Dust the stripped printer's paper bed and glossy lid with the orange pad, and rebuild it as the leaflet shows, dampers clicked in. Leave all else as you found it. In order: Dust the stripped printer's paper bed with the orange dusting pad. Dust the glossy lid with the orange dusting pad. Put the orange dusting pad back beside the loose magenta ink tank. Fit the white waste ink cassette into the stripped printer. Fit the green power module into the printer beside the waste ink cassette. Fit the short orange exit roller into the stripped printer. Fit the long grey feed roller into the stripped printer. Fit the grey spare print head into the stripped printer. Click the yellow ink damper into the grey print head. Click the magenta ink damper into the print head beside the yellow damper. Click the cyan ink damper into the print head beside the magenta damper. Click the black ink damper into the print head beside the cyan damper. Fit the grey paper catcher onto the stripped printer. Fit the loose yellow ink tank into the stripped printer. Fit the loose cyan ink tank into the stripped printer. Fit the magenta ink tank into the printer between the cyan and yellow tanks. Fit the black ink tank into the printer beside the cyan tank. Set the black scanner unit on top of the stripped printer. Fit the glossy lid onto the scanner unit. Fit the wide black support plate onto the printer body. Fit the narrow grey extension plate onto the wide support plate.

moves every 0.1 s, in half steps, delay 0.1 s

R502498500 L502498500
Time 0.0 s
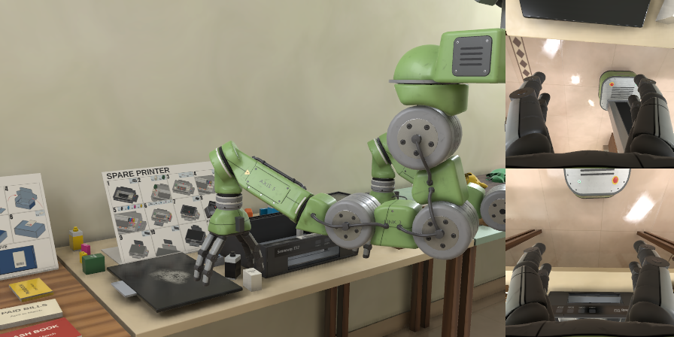C509 R584610592500600500421500439126t518426647i518574647m482574647r482426647e647575559 L488610545500600500579500561126t518574647i518426647m482426647r482574647e552570508

R502494498 L502494500
R502484498e500484500 L502482498e500484500
R502468498e500470500 L502466498e500470500
R502452500e498458500 L502452498e500456500
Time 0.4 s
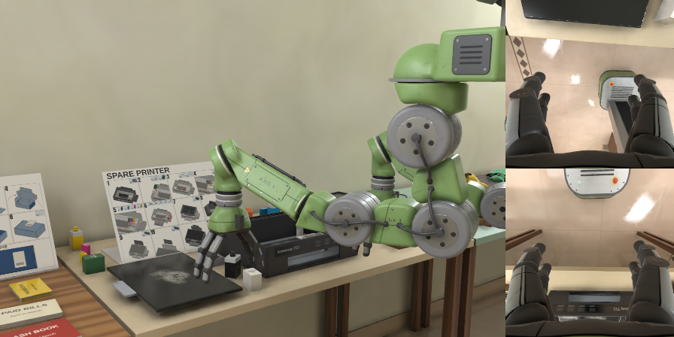C509 R584607592500600500421500439126t518426647i518574647m482574647r482426647e647572559 L488606545500600500579500561126t518574647i518426647m482426647r482574647e552567508

R502444500e500456500 L502444498e498448502
R502446500e500454500 L502446500e500448500
R502450498e500454500 L502450500e500452500
R502452498e500454500 L502454500e500454500
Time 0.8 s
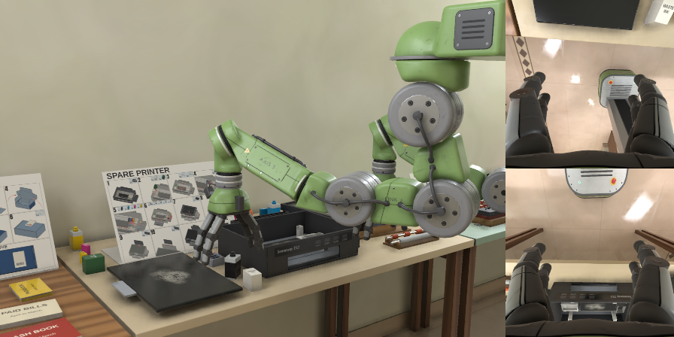C509 R584596592499600500421500439126t518426647i518574647m482574647r482426647e647562559 L488596545500600500579500561126t518574647i518426647m482426647r482574647e552556509

R502450500e500454500 L502450498e500452500
R502450500e500454500 L502450498e500452500
R504454498e500454500 L502452498e500454500
R504462498e500458500 L502462498e500460500
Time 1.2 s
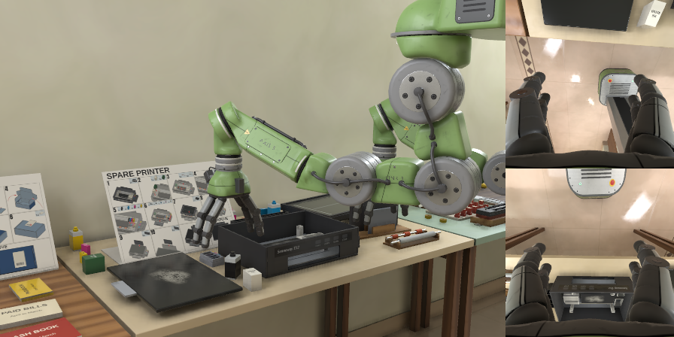C509 R584586593500600500421500439126t518426647i518574647m482574647r482426647e647552559 L488586545500600500579500561126t518574647i518426647m482426647r482574647e552546508

R502478498e500474500 L502476500e500476500
hold
L502498500
hold
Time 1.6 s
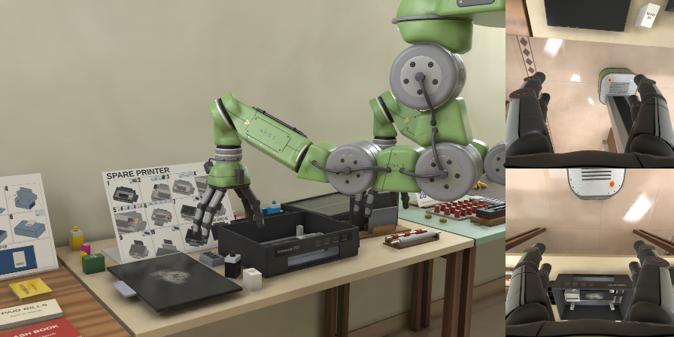C509 R584584592500600500421500439126t518426647i518574647m482574647r482426647e647549559 L488583545500600500579500561126t518574647i518426647m482426647r482574647e552543509

hold
hold
B501500500
B505498500
R502498500 B512497499
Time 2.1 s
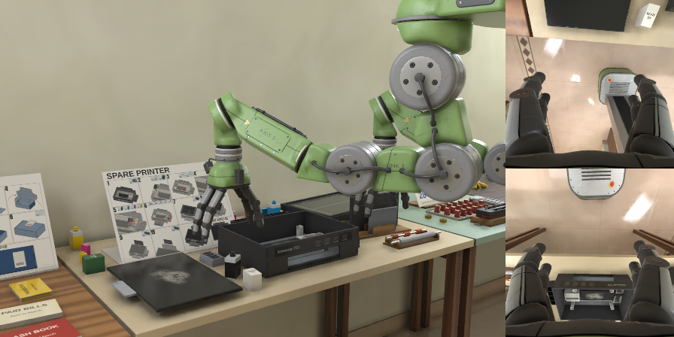C509 R584584592500600500421500439126t518426647i518574647m482574647r482426647e647549559 L488583545500600500579500561126t518574647i518426647m482426647r482574647e552543509

B519495499
B525493499
B531491499
L502500504 B537489498
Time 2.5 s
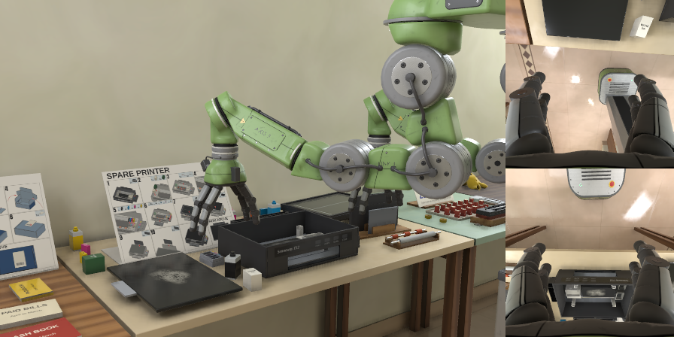C509 R580584602500600500421500439126t518426647i518574647m482574647r482426647e643549569 L484583554500600500579500561126t518574647i518426647m482426647r482574647e548543518

B542488498
B546487498
B551486498
B555485497
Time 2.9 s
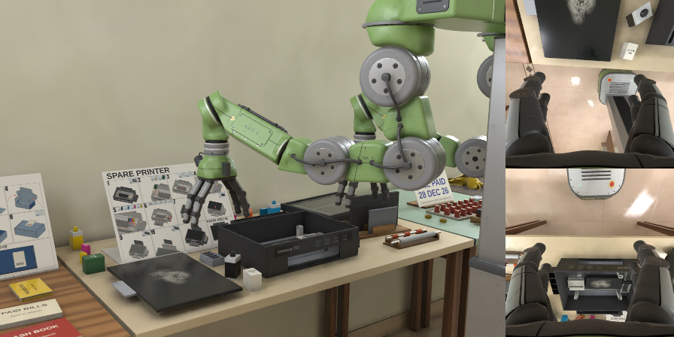C509 R573584620500600500420500439126t518426647i518574647m482574647r482426647e637549586 L477583573500600500580500561126t518574647i518426647m482426647r482574647e541543537

B558484497
B559483497
B562482497
B563482497
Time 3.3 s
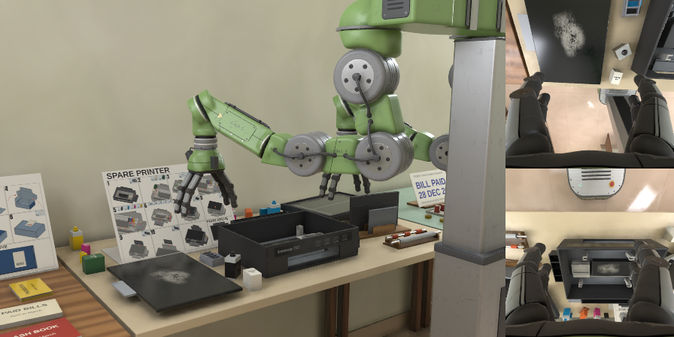C509 R565584644500600500420500440126t518426647i518574647m482574647r482426647e628549610 L468584598500600500580500560126t518574647i518426647m482426647r482574647e532543561

B564482497
B563482497
B563482497
B561483497
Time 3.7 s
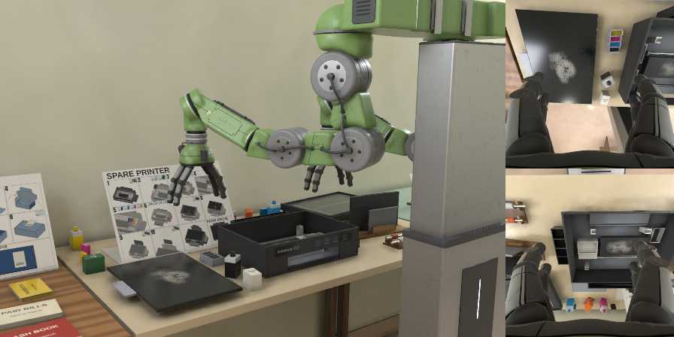C509 R557584667500600500419500441126t518426647i518574647m482574647r482426647e621549629 L460583621500600500581500559126t518574647i518426647m482426647r482574647e524543580

B559484498
B555485498
B552485498
B548486497
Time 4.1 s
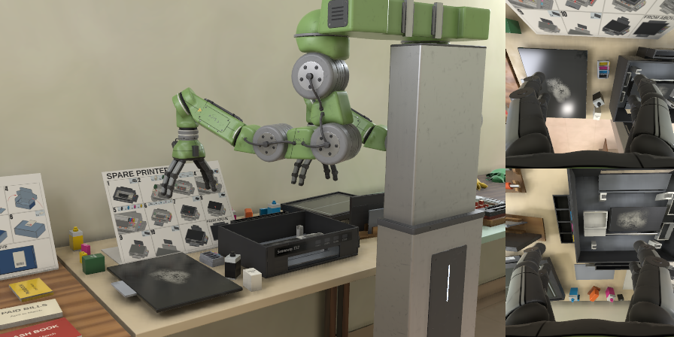C509 R549584690500600500419500441126t518426647i518574647m482574647r482426647e612549652 L451583645500600500581500559126t518574647i518426647m482426647r482574647e516543604

B544487498
B539489498
B534490498
B527492498
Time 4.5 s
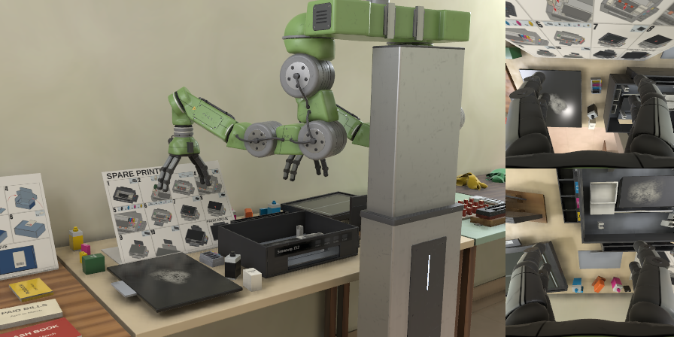C509 R543584709500600500419500442126t518426647i518574647m482574647r482426647e605549673 L445583665500600500581500558126t518574647i518426647m482426647r482574647e508543626

B521494499
B515496500
B509498500
hold
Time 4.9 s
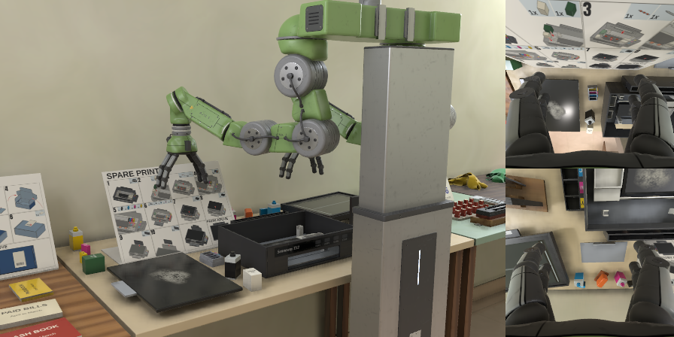C509 R541584716500600500419500442126t518426647i518574647m482574647r482426647e603549679 L443583672500600500581500558126t518574647i518426647m482426647r482574647e506543632

hold
hold
hold
hold
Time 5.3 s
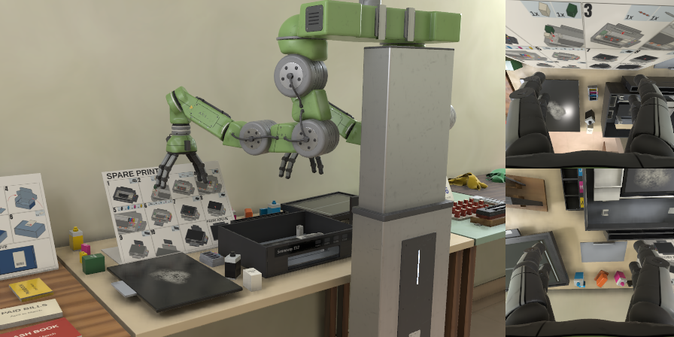C509 R541584715500600500419500442126t518426647i518574647m482574647r482426647e603549679 L443583671500600500581500558126t518574647i518426647m482426647r482574647e506543633

hold
R509502509 L504492502502498502500t500495500i500505500m500505500r500495500
R520502520 L506484501506496505500t500489500i500511500m500511500r500489500
R539502538 L508484501509492509500t500489500i500512500m500512500r500488500e513518491
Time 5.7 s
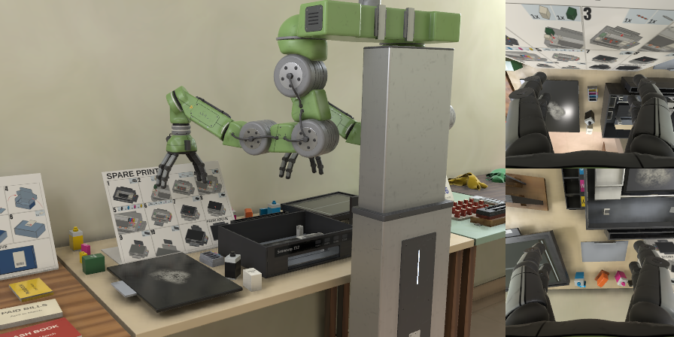C509 R542584718500600500419500442126t518426647i518574647m482574647r482426647e603549680 L443582672499600501581500559120t518568647i518432647m482432647r482568647e506543632

R553502555 L510488501511490511500t500491500i500511500m500511500r500489500e517528490
R566502570 L512494503509492509500t500493500i500511500m500511500r500489500
R571502579 L511496509507496509500t500495500i500511500m500511500r500489500
R575504583 L520494524507502511500t500495500i500511500m500511500r500489500
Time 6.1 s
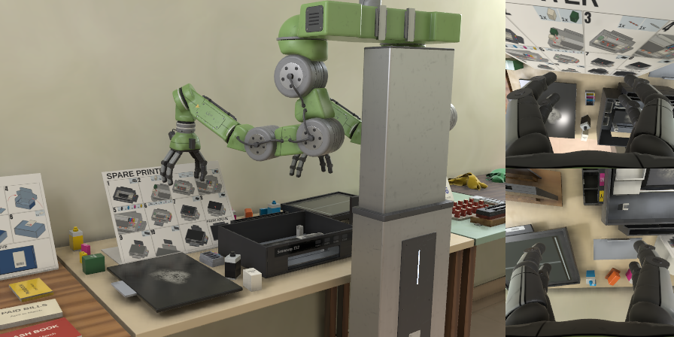C509 R552585729499600499419499442126t518426647i518574647m482574647r482426647e605549680 L444581673493599507577501563097t518558647i518445647m482445647r482555647e509547631

R575504585 L535490539509506515500t500494500i500511500m500511500r500489500
R575504583e497506528 L553484559506514519500t500492500i500511500m500511500r500489500e522510496
R577504583 L566480572504522520500t500491500i500512500m500512500r500489500
R577504583 L569476581502526522500t500491500i500512500m500512500r500488500
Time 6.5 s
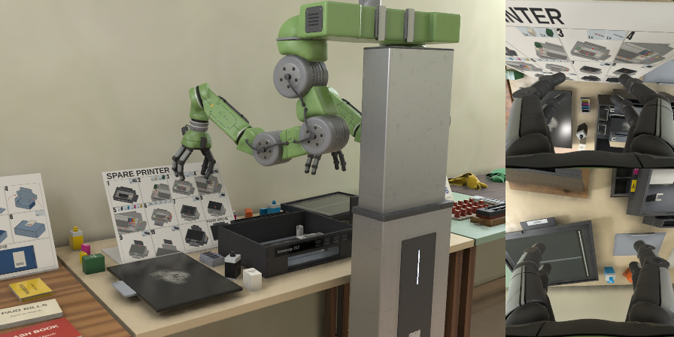C509 R569586748499600499419499442126t518426647i518574647m482574647r482426647e606550686 L453578684481597513582509556072t518548647i518460647m482460647r482540647e517551630

R575504583 L569476583500528522500t500491500i500512500m500512500r500488500
R573504583 L559480574498524518500t500492500i500505500m500505500r500495500
R573504583 L549484559497520514500t500490500i500504500m500504500r500495500
R573504583 L533488539497514510500t500495500r500498500
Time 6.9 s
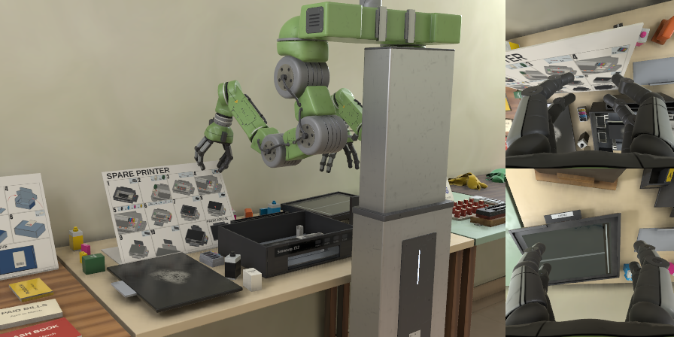C509 R584587765499600499419499442126t518426647i518574647m482574647r482426647e606549696 L465574700470594516589521541052t518537647i518469647m482469647r482531647e521553633

R571504579 L522492524499510506500t500490498i500518496m500518496r500482496
R560502568 L517492516500508504500t500497500i500501500m500501500r500499500
R547500555 L520492520500508504500t500495499i500504499m500504499r500496499
R531500535502500498500 L529492535497512508500t500499500i500493501m500493501r500507501
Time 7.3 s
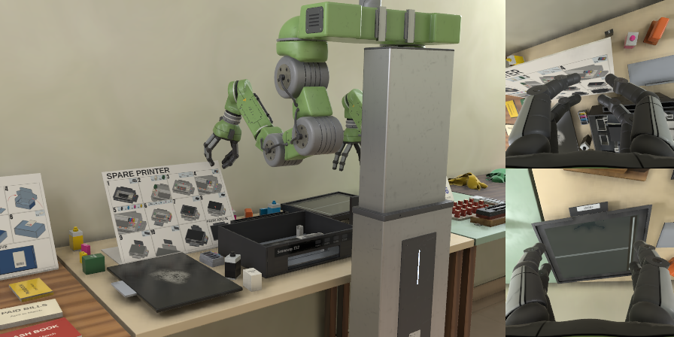C509 R597588780499600499419499442126t518426647i518574647m482574647r482426647e608548707 L469572705467593517590525535038t518530646i518476646m482476646r482524646e522552635

R520500520 L541492552495516512500t500499500
R511498511 L554494569493522513500
R505498507 L561498582493524511500
L560508588493524509500
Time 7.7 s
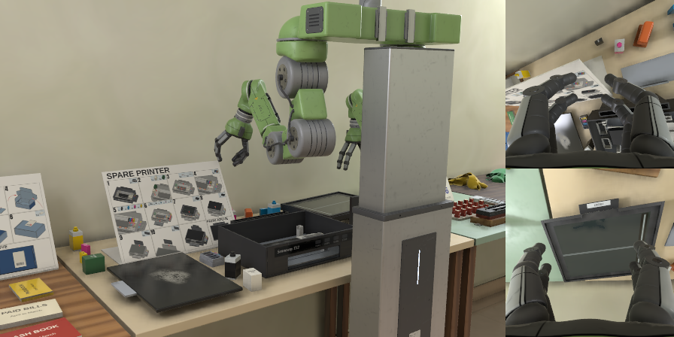C509 R600588783500600500419500442126t518426647i518574647m482574647r482426647e608548710 L479571719462591518592534521041t518529646i518472646m482472646r482528646e524551643

L556522590493522505500
L550542587494518497500
L541556582497514490500
R500498496 L527572573498510482500
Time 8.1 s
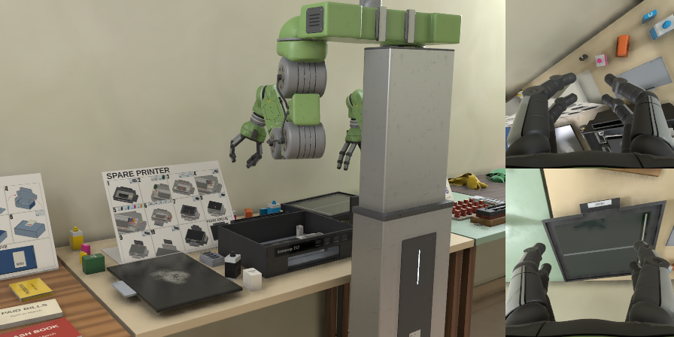C509 R600588783500600500419500442126t518426647i518574647m482574647r482426647e608548710 L490579737464592518593535508041t518529646i518472646m482472646r482528646e525550655

L516584564500504476500
L507594555501500472500
L503598551501498470500
L500598548499496470500
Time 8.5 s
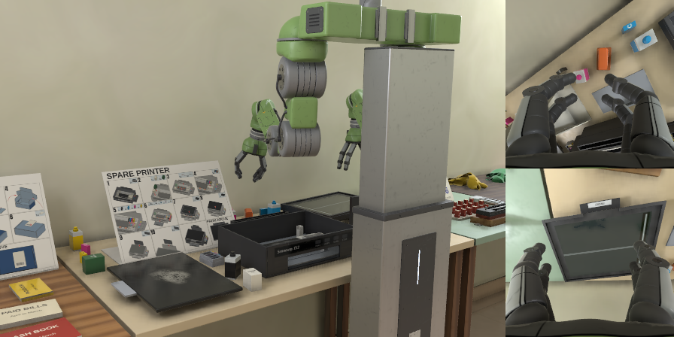C509 R600588783500600500419500442126t518426647i518574647m482574647r482426647e608548710 L493597750481597516598518506041t518529646i518472646m482472646r482528646e521549665

L500594544501496472500
L499580534500496478500
L500564522501498484500
L499544512503498490500
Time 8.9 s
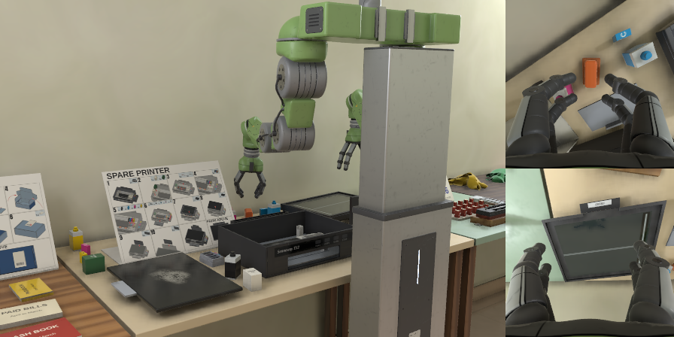C509 R600588783500600500419500442126t518426647i518574647m482574647r482426647e608548710 L494613757495599514600504508041t518529646i518472646m482472646r482528646e517548673

L498530502503498494500
L498516498
L498508498
hold
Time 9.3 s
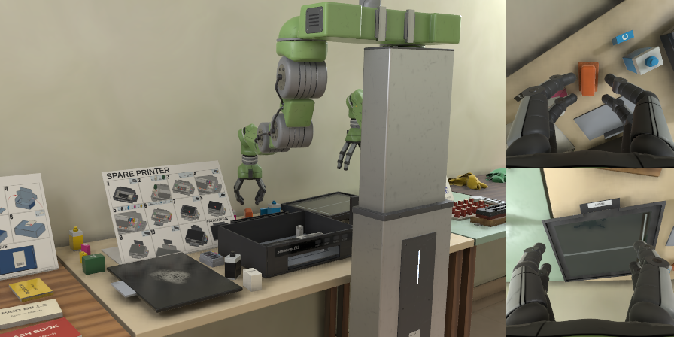C509 R600588783500600500419500442126t518426647i518574647m482574647r482426647e608548710 L494618759499599514600500509041t518529646i518472646m482472646r482528646e516548675

hold
hold
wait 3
L500498496
R499496494 L501498494
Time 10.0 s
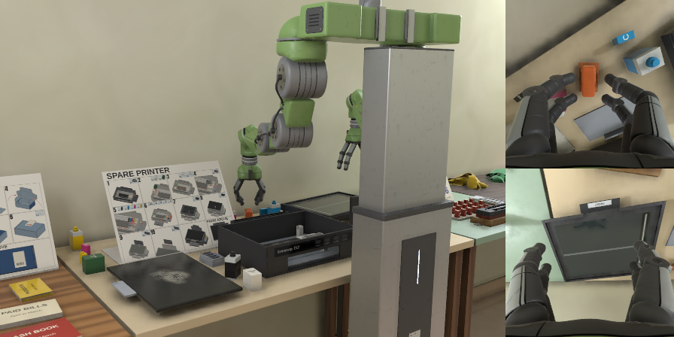C509 R600588783500600500419500442126t518426647i518574647m482574647r482426647e608548710 L494619759499599515600500509041t518529646i518472646m482472646r482528646e516548675

hold
L499496494
L498496496
hold
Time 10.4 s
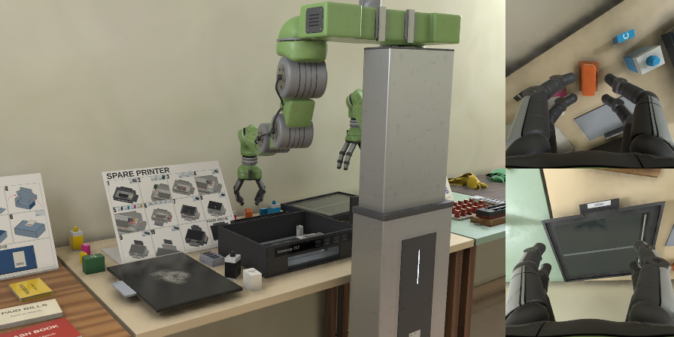C509 R600588783500600500419500442126t518426647i518574647m482574647r482426647e608548709 L494619758499599515600500509041t518529646i518472646m482472646r482528646e516549675

L500500498
L500510496
L498524496
L496544496
L496556496
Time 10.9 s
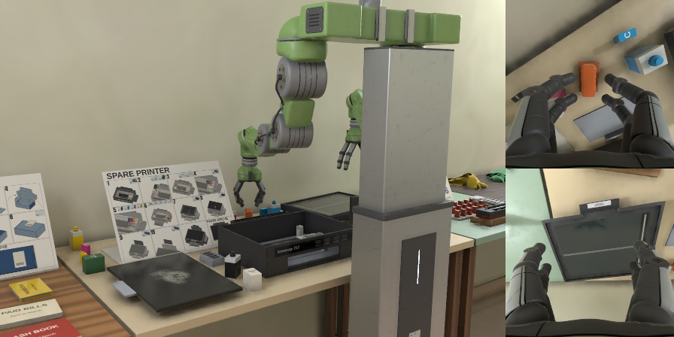C509 R600588783500600500419500442126t518426647i518574647m482574647r482426647e608548709 L494622758499599515600500509041t518529646i518472646m482472646r482528646e516550675

L499550494
L498534496
L498518496
L500508496
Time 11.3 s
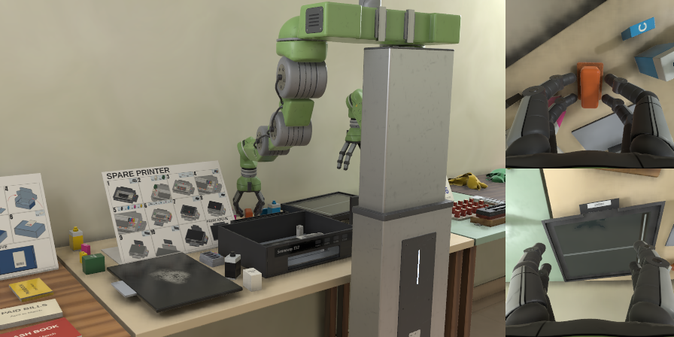C509 R600588783500600500419500442126t518426647i518574647m482574647r482426647e608548709 L493632758499599514600500509041t518529646i518472646m482472646r482528646e515551676

L500502496
hold
hold
Lt500498500i500502500m500502500r500498500
Lt500493500i500507500m500507500r500493500
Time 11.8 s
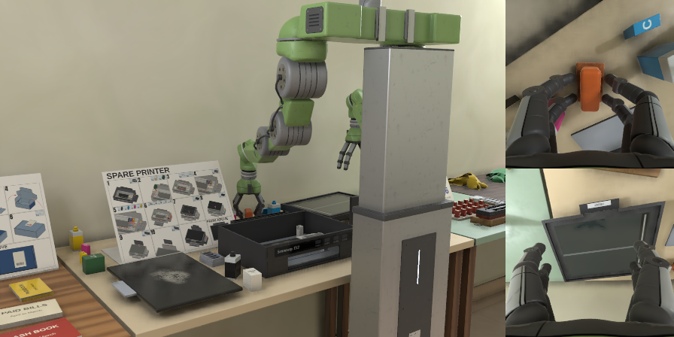C509 R600588783500600500419500442126t518426647i518574647m482574647r482426647e608548709 L493632758499599515600500509040t518529646i518472646m482472646r482528646e515551676

Lt500489500i500511500m500511500r500489500
Lt500489500i500511500m500511500r500489500
Lt500492498i500512497m500512497r500488497
Lt500480491i500531485m500530485r500470485
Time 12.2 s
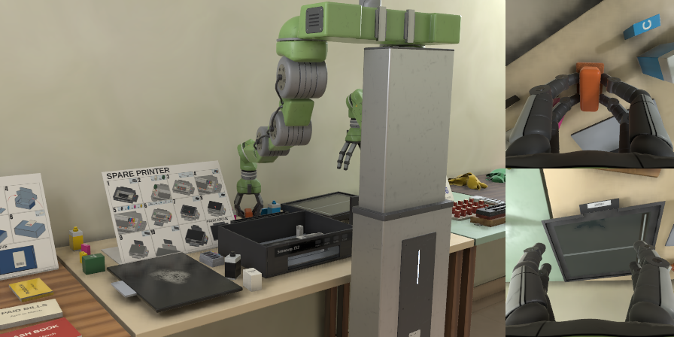C509 R600588783500600500419500442126t518426647i518574647m482574647r482426647e608548709 L493632758499599515600500509024t518520647i518480647m482480647r482520647e515551676

Lt500467480i500546468m500546468r500454468
Lt500465478i500549464m500549464r500451464
Li500548465m500548465r500452465
L500488498r500453466
L500478496500498500500
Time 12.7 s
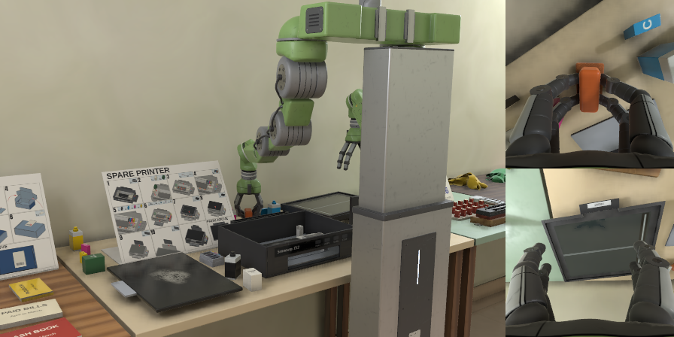C509 R600588783500600500419500442126t518426647i518574647m482574647r482426647e608548709 L493632758499599515600500509021t518518645i518481646m482481646r482518645e515551676

L500464496t500467480
L498456498
L498460498
L498472498
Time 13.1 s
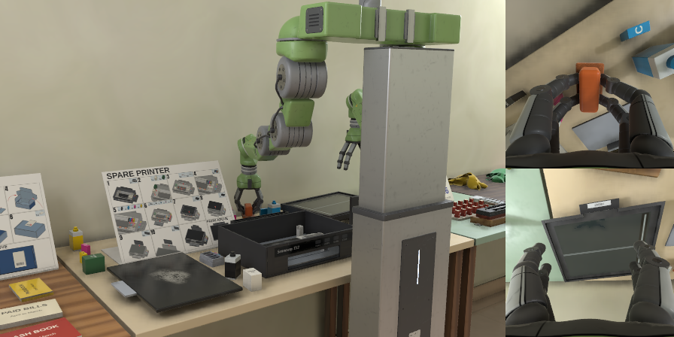C509 R600588783500600500419500442126t518426647i518574647m482574647r482426647e608548709 L493625758498599515600500509021t518518645i518481646m482481646r482518645e515550675

L500484496
L500490496
hold
L500496498
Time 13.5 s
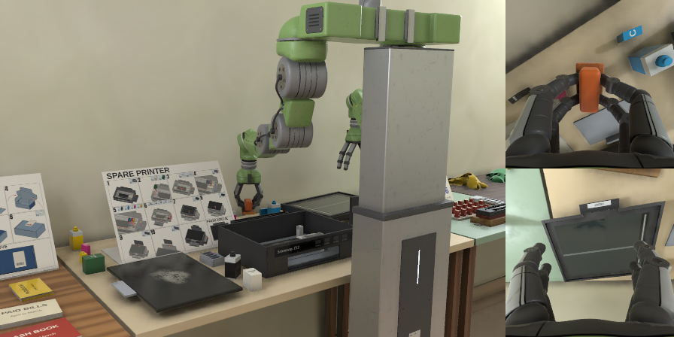C509 R600588783500600500419500442126t518426647i518574647m482574647r482426647e608548709 L493622758498599515600500510021t518518645i518481646m482481646r482518645e515549675

hold
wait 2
B497500500
B486500500
B471500500
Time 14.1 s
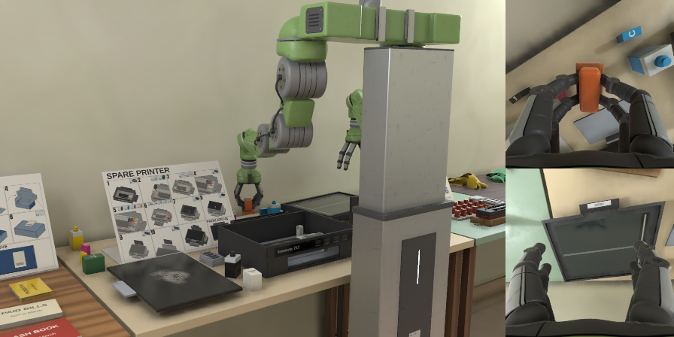C509 R600588783500600500419500442126t518426647i518574647m482574647r482426647e609548709 L493622758499599514600500510021t518518645i518481646m482481646r482518645e516549675

L503494490502500500500 B456500500
B445500499
B439501499
B440501499
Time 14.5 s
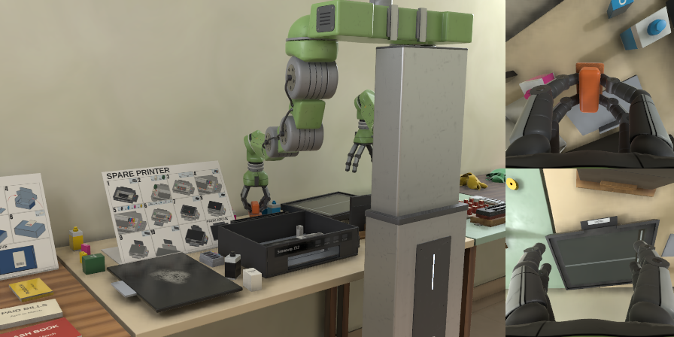C509 R609588770500600499419500442126t518426647i518574647m482574647r482426647e618548696 L502623745499599515600500509021t518518645i518481646m482481646r482518645e525550661

B448500500
B460500500
B475500500
hold
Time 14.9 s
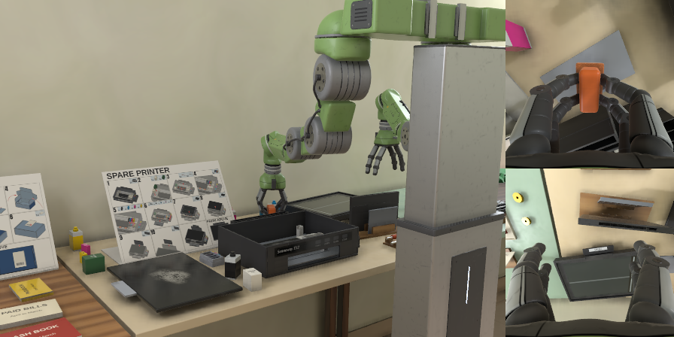C509 R623587750500600500418500442126t518426647i518574647m482574647r482426647e631548677 L517621725498599515600500509021t518518645i518481646m482481646r482518645e538549642

hold
hold
hold
hold
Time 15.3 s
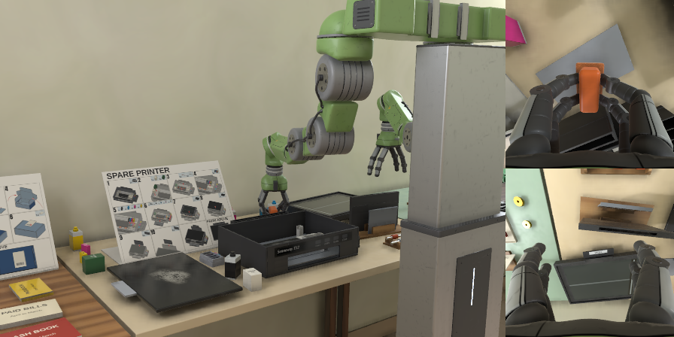C509 R622588751500600499418500442126t518426647i518574647m482574647r482426647e631548677 L516623726499599515600500509021t518518645i518481646m482481646r482518645e538549642

hold
hold
hold
hold
